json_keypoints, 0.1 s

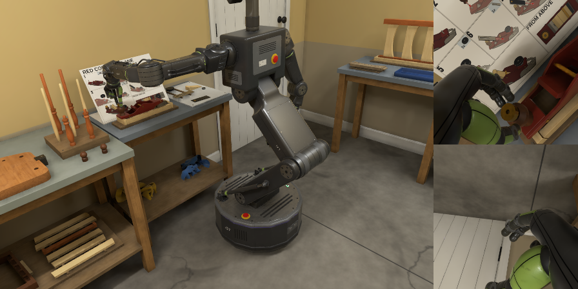R 181 -361 435, 81 -59 4, 15 13 -98, 70, tips 15 5 124, 24 89 125, 6 90 126, -10 40 66, -22 39 60. L 448 516 879, -2 0 -100, -96 27 2, 32, tips 15 -23 124, 25 -70 126, 6 -70 125, -10 -42 57, -22 -41 51. Base. Camera -1033 1173 1443, 67 -57 -48, -68 -73 -7
{"right": {"points": [83.8, -290.7, 429.6, 173.8, -367.4, 478.8, 187.4, -355.4, 390.9], "thumb": [14.8, 4.6, 124.3], "index": [23.9, 89.2, 125.5], "middle": [6.1, 89.5, 125.6], "ring": [-9.9, 40.2, 66.0], "little": [-21.6, 38.8, 59.9]}, "left": {"points": [450.3, 516.3, 998.7, 422.7, 523.5, 879.4, 472.4, 509.5, 878.2], "thumb": [15.0, -23.0, 124.4], "index": [24.6, -69.8, 125.5], "middle": [6.3, -69.6, 125.5], "ring": [-9.9, -42.5, 56.7], "little": [-22.1, -41.2, 51.4]}, "base": [0.0, 0.0, 0.000]}

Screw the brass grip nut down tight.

{"right": {"points": [84.1, -290.6, 429.7, 174.1, -367.4, 478.6, 187.6, -355.3, 390.8], "thumb": [14.9, 4.2, 124.6], "index": [23.8, 89.2, 125.8], "middle": [6.1, 89.8, 125.5], "ring": [-10.0, 40.3, 65.8], "little": [-21.4, 38.8, 59.9]}, "left": {"points": [450.5, 515.9, 999.0, 421.6, 514.6, 879.4, 476.1, 517.7, 878.7], "thumb": [15.3, -21.6, 124.4], "index": [23.6, -70.4, 125.5], "middle": [6.3, -71.6, 125.5], "ring": [-9.9, -41.5, 60.7], "little": [-22.1, -40.2, 55.4]}, "base": [0.1, 0.0, 0.000]}
